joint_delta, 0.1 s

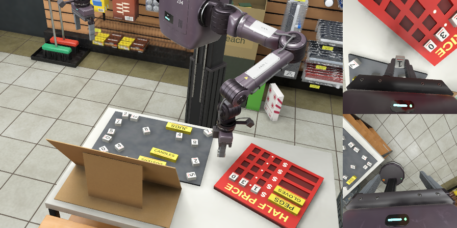R joints -39 143 52 107 -77 36 150, 462 -201 332, 0 0 -100, 0 -100 0, 110. L joints 90 103 -110 109 -71 -7 53, 292 500 68, 0 0 -100, 67 74 0, 25. Torso joints 775. Base. Camera 1156 1171 1084, -52 -59 -62, -77 63 5

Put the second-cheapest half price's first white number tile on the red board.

R499500500500500500500500 L489525515404504537580490 B500500500
